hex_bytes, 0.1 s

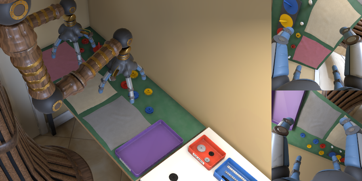R -26 1282 1164, 0 100 1, -41 -1 91, 195, tips 0 -110 179, 109 0 179, 0 109 179, -109 0 179. L -292 1334 1444, 0 100 1, 41 1 -91, 195, tips 0 110 179, 110 0 179, 0 -110 179, -110 0 179. Base. Camera 2297, 2 75 66, 100 -3 0

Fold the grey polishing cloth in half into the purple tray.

7F880E8038008008000008008008008008008008008008008008008008077F38077F97FF800000800800800800800800800800800800800800800800800
